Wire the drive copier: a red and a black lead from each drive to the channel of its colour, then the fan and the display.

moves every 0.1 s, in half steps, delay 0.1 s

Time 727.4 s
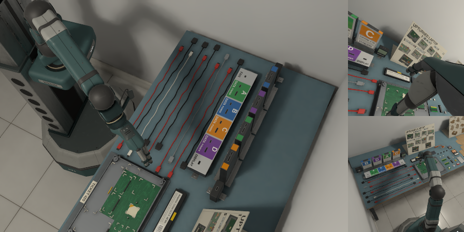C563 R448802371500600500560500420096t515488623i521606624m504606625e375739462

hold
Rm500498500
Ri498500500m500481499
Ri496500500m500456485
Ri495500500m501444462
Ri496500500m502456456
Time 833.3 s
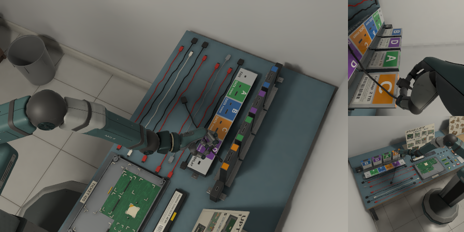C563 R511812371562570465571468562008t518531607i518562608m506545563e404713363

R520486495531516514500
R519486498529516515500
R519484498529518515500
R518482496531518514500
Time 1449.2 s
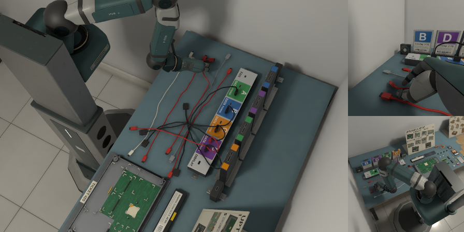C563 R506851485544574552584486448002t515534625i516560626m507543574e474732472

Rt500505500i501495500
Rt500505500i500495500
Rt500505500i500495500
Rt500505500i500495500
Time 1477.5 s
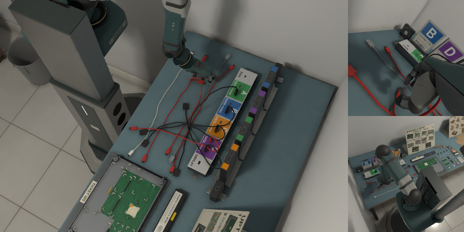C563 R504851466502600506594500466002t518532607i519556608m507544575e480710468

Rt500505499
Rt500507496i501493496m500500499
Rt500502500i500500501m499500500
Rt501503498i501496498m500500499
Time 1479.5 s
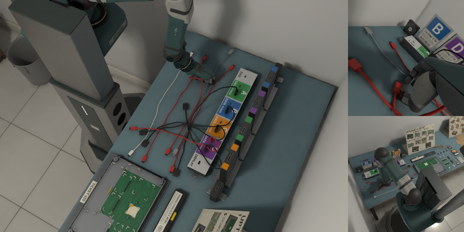C563 R504857467502600506594500466000t518538606i519556608m506544574e482716467

hold
hold
hold
R498500507508510497500t499488500i498511500
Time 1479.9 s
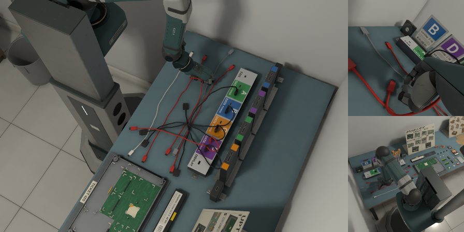C563 R504855465502600505594500465000t518538606i519556608m506544574e482715467

R496498514514518492500t499484501i498516500
R495498517517522489500t499485501
R494496515518522491500t499491501
R494496515518522491500t500496499
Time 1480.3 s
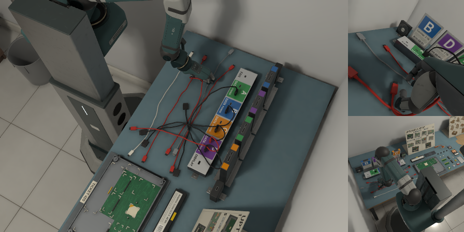C563 R503855468509599514589498454019t517524607i517571608m506544574e483717468

R496496514520522489500m501500500
R496496514520522489500
R496494514518520491500
R496496508511512494500
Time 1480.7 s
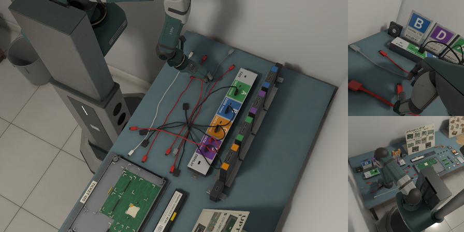C563 R503854471519595525580500440022t517521606i517572608m506544574e484718469

hold
hold
hold
R501512502502500499500
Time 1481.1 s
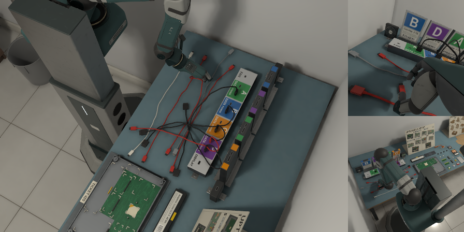C563 R503853472522594527577500437022t517521606i517572608m507544574e484719469

R500524503
R501526502
R500522500500500500500
hold
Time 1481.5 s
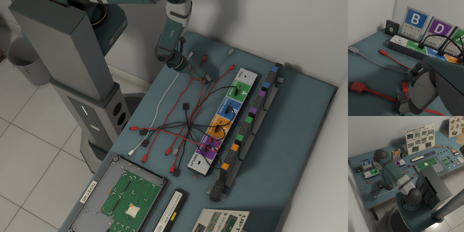C563 R503858473523593528577500437022t517521606i517572608m507544574e485724469

R497504500
hold
Rt500505500i501495500
hold
hold
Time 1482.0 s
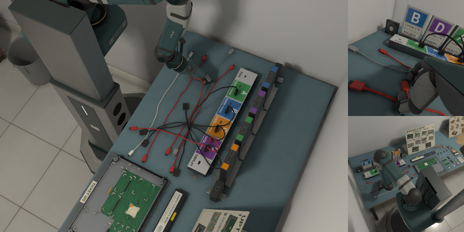C563 R503858473523593528577500436020t518522606i517570607m507544574e485724469

Ri500495500
hold
Rt499498500i500495500
Ri501496500
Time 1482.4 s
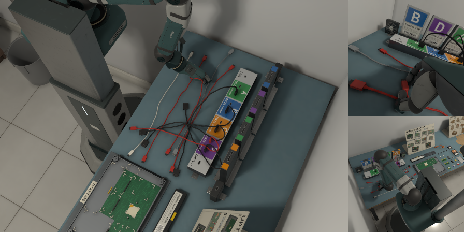C563 R502858473523593528577500436014t518525606i518565607m507544574e485724469

Ri501495500
hold
R500502500
Rt499502500
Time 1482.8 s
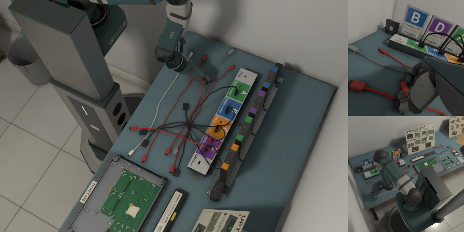C563 R503858472523593528577500436014t518523606i519560607m507544574e485724469

Rt499504500i500497499m500500497
Rt500506499i501496498
Rt500506499i501495498m500500497
Rt500506498i501494497m500500497
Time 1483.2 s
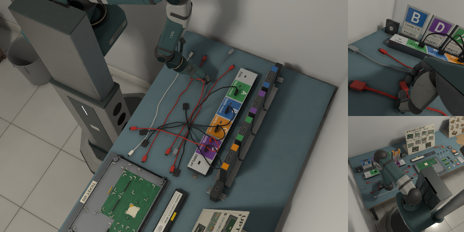C563 R502858473523593528577500436012t518525606i518561608m507544571e485724469

Ri501493497m500500497
Rt500505498i501492497m500500497
Ri500496500m500500497
Rt499503500m500500497
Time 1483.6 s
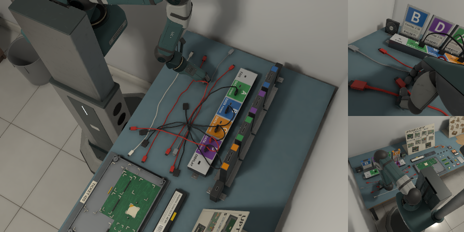C563 R503858473523593528577500436005t518530605i519556606m507544568e485724469

Rt500504499i501495499m500500497
Rt500505499i501495498m500500497
Rt500504499i501495499
Rt500504499m500501498
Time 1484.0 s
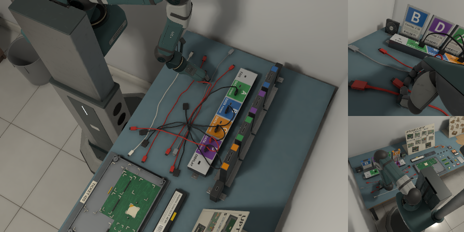C563 R503859473523593528577500436000t519534605i520552606m507544564e485725469

Ri500497500
hold
Rt499502500
Rt500503499i501497499
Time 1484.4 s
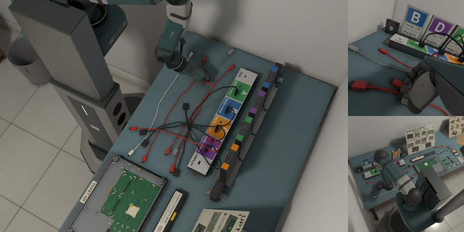C563 R503858472523593528577500436000t519536605i520550606m507545563e485724469

R500498500t499502499i500498499m500500501
R500496500t499498500i499505501m500499505
R500496500t499494502i498513501m499501507
R500496500t499493501i498515501m499499509
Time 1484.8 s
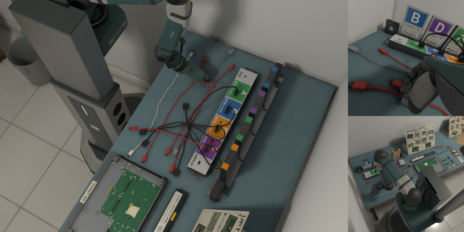C563 R503858472523593528577500436000t518535605i519552607m507544565e485724469

hold
Rm500499504
hold
Ri500501500m500500501
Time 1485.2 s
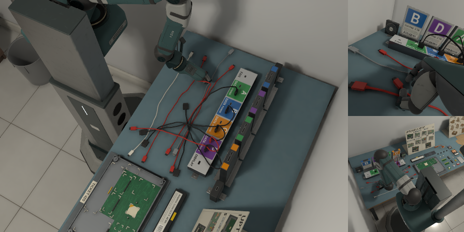C563 R503858472523593528577500436011t517529606i518565608m506544573e485723469

Rm500500501
R500492503502502499500
R499478508505502496500
R497474510
hold
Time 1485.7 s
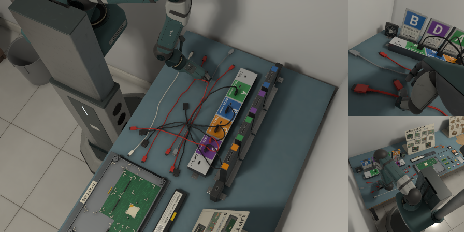C563 R502854474524593529576500436011t517529606i518566608m506544574e485721470

R500496503502500499500
hold
R500500500500500500500
R500502500503506495500t500498500i500501500
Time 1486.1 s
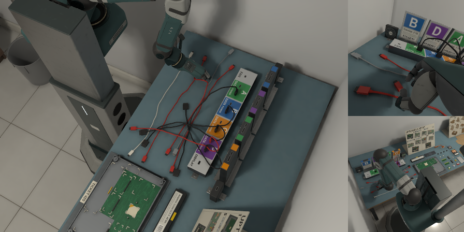C563 R502853474525592529576500435011t517529606i518566608m506544574e485720470

R501506502512514486500
R501508502517522479500
R498506501520524477500
R496504501521522475500
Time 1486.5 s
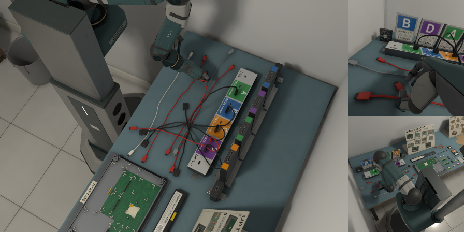C563 R503854475541584535567498425013t517527606i518567608m506544574e486728470

R496502501521522475500
R496502501516516482500
R497502500508508491500
hold
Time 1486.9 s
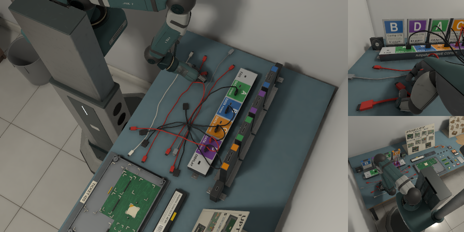C563 R503854475555574538557499418013t517527606i518567608m506544574e488736469

hold
R500500500510506503500
R502500499521514507500
R504502499525518509500
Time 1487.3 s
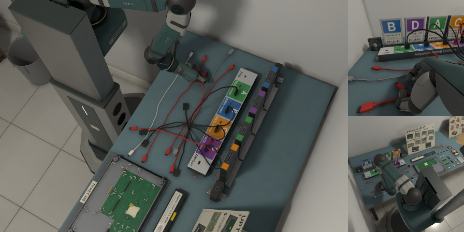C563 R503854475556572541553506416013t517527606i518567608m506544574e487734469

R507508502525516509500
R512516508517510502500
R517518512509504498500
R512514508
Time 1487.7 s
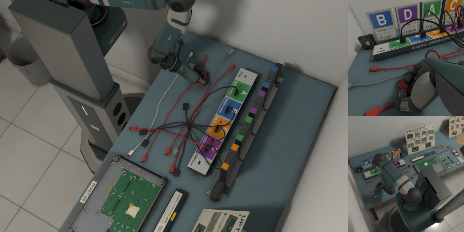C563 R506857476558568545546518413013t517527606i518567608m506543574e488734471

Rt500505500i500495500
hold
R503508508503500500500i500495500
Ri500495500
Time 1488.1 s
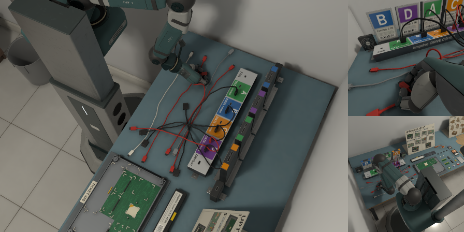C563 R506857476558568545546518413006t517531606i518563608m506542572e488734470

Rt500502500i500495500
Rt500497500i500495500
Rt500500499i500498499
Rt501505497i501495497m500501499
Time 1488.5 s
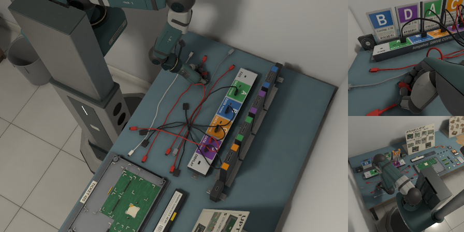C563 R506857476558568545546518413005t517530606i518559608m506542572e488734470

Rt501511495i502491494m501500498
Rt501512495i502490494m501500497
Ri502490495m501500497
Rm501500497
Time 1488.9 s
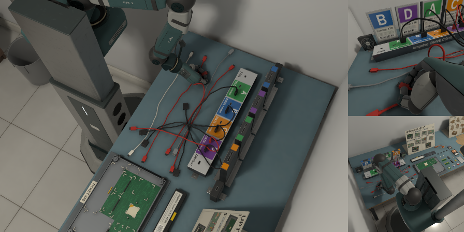C563 R506857476558568545546518413002t518533606i519558607m506543570e488734470

Rm500500497
Rm500500497
Rm500500497
hold
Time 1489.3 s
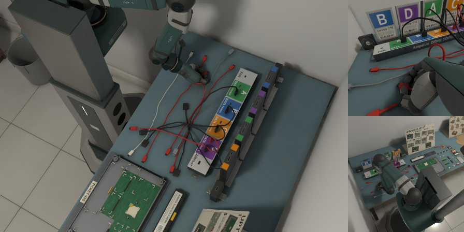C563 R506857476558568545546518413002t518533606i519558607m506543567e488735471

Rm501500497
hold
hold
Rt501510494m500501498
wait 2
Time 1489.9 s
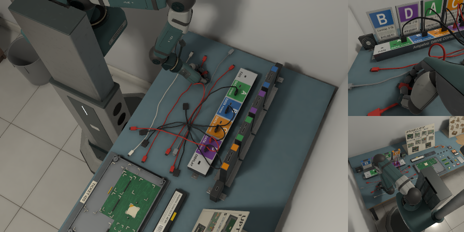C563 R506857476558568545546519413002t518533606i519558607m506544563e488735471

hold
hold
hold
hold
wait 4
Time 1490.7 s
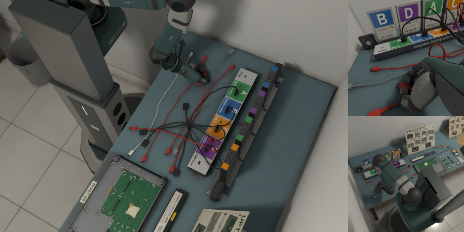C563 R506857476558568545546519413002t518533606i519558607m506544563e488735471

hold
hold
hold
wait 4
R498490501
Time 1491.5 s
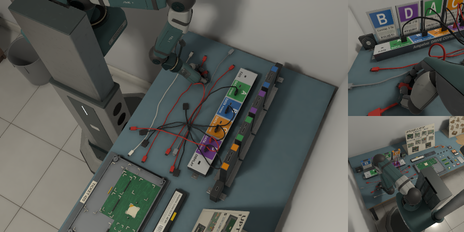C563 R506857476558568545546519413002t518533606i519558607m506544563e488735471

R497474500
R498452497500500500500t501509495i501491496m500501499
R499440493499500498500t500505497i500494498
R520436484496500498500t500504497i500495498
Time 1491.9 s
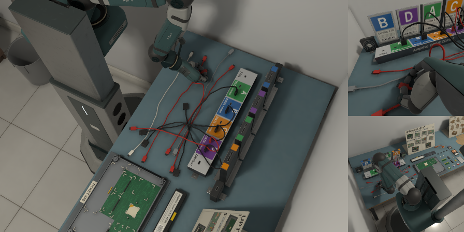C563 R506850476558568545546519413002t518534606i519558608m506544563e486725471

R549438474494500499500t500505498i501494497
R568442469494500499500
R574448467493500498500
R574446464492498496500
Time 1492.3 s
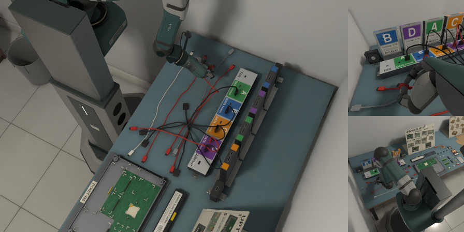C563 R516837470558569543546515412003t518533606i518558608m506545562e481710470

R567448465493498498500
R541466478496500498500
R514488492
hold
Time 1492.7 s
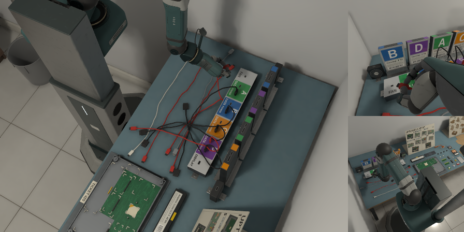C563 R527829465559570540547511412003t518533606i518558608m506545562e477703469

hold
hold
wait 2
R498502501
hold
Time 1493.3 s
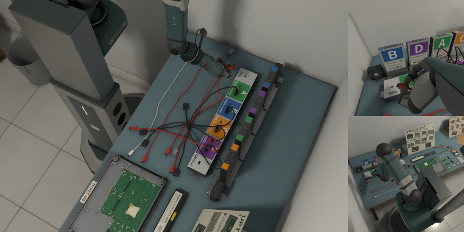C563 R527829465559570540547510412003t518533606i518558608m506545562e477703469

hold
hold
B498500500
B492500501
B484500502
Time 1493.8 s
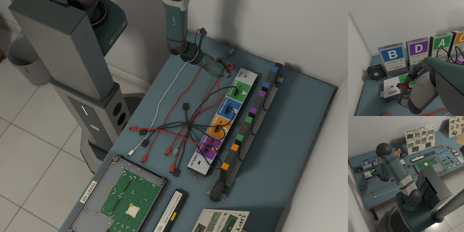C563 R527829464559570540547510412003t518533606i518558608m506545562e477704468

B475500503
B467500504
B459500505
B452500506
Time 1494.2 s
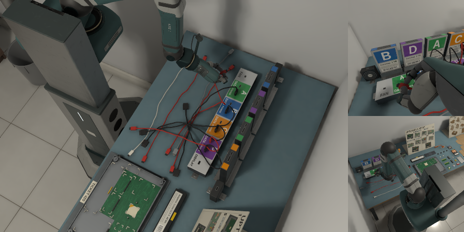C563 R522829455559570540548510413003t518533606i518558608m506545562e470704457

B446500507
B441499508
B436499508
B433499507
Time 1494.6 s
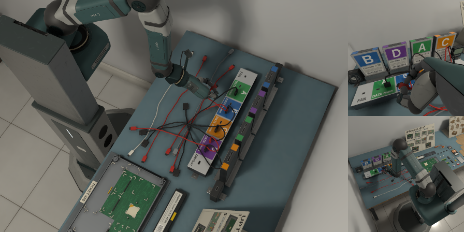C563 R511829438558570542550510414003t518533606i518558608m506545562e459704437

B430500507
B429499508
B428499509
B429499508
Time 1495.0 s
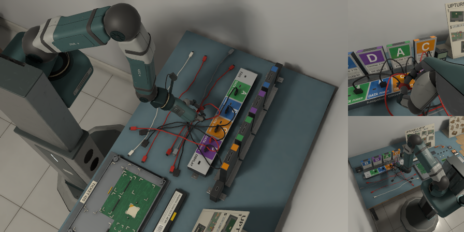C563 R497829414557570543552511415003t518533606i518558608m506545562e445704412

B431500506
B434500507
R500500500 B437500508
B442499508
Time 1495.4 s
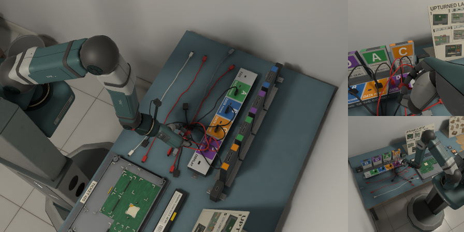C563 R485829390556570545553511416003t518533606i518558608m506545562e433704387

B448500507
B454500505
B461500504
B469500505
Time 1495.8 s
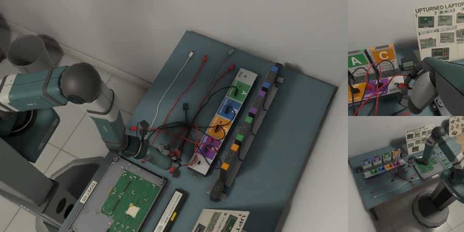C563 R476829372555570546555511417003t518533606i518558608m506545562e425704370

B478500503
B486500502
hold
hold
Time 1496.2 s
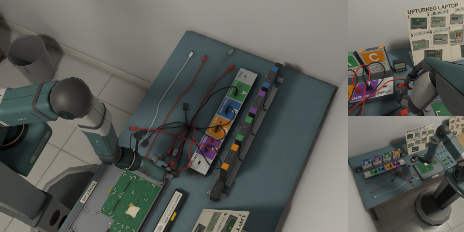C563 R473829365555570546556511418003t518533606i518558608m506545562e423704365

hold
hold
hold
R543496515500494500500
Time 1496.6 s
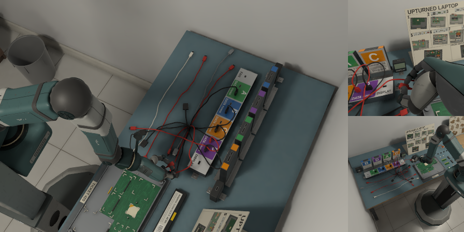C563 R473829366555570546556510418003t518533606i518558608m506545562e423704365

R585490533499490498500
R601486543499488498500t500506497i501493497
R597480545500488500500t500507497i501492496
R593474550500488500500t501508496i502491495
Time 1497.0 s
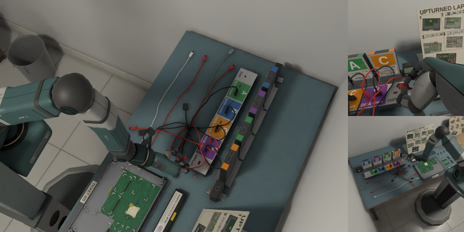C563 R490827373552570549561510422003t518533606i518558608m506545562e424704371

R591468554501488497500t501510495i502490494
R588466556501488497500t501511495i502489494
R586464557499488498500t501512494i503488493
R585462560499488498500
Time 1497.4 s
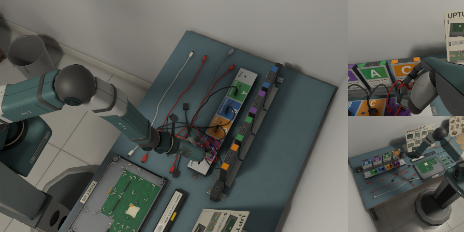C563 R509820384548569554568509427003t518533607i518558608m506545562e424704377

R584462561498488497500i501488493
R584464561498488497500
R585468560495488496500
R589476555492488495500
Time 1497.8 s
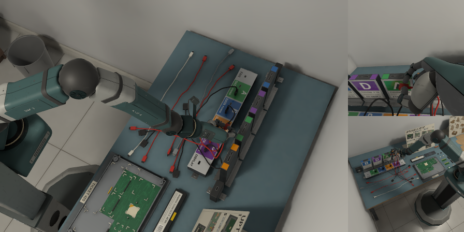C563 R527813397544570556574507433003t517533607i519557609m506545562e426709382

R588488548492488495500
R571506538492490495500
R550522527492492495500
R526532514
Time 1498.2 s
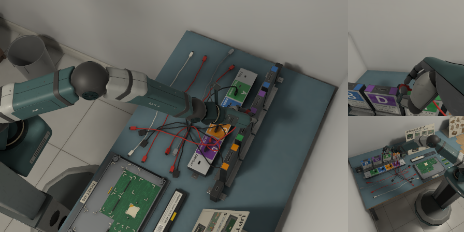C563 R544812407541572556580501440003t518533607i518557609m506545562e430721386

R508534505t501511493i502490494
R500522500t500507495i501494496
Rt500506496i501495497
hold
